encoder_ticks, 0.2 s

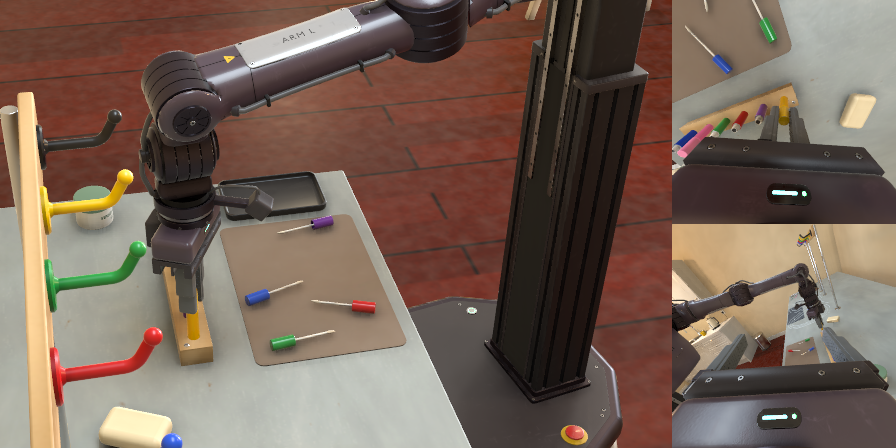R joints 39 62 -37 97 -45 53 -108, 510 -146 1136, 6 100 -7, 92 -8 -39, 110. L joints 76 17 -79 22 -80 -11 56, 640 278 868, 0 0 -100, 59 81 0, 14. Torso joints 769. Camera 924 1292 1724, -34 -74 -58, -91 40 3
2495,2758,1628,3153,1531,2646,816,110,2916,2244,1151,2299,1135,1919,2689,14,769

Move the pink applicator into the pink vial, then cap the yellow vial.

2494,2758,1629,3153,1531,2646,816,110,2934,2260,1057,2347,1149,1999,2445,9,769
